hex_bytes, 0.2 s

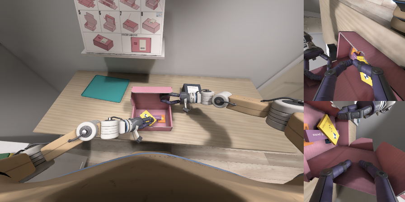R 63 485 340, -97 21 11, -21 -98 2, 17, tips 0 -15 146, 0 18 147. L -7 543 220, 67 64 38, -56 77 -31, 0, tips 0 3 144, 0 -9 147. Base. Head 0 56. Camera 1471, 0 83 56, 100 0 0

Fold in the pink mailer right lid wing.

7F27FE80C800800800E2A8008008008007D47F18008027FC800800800FFF8008117FC800800800800800800800800
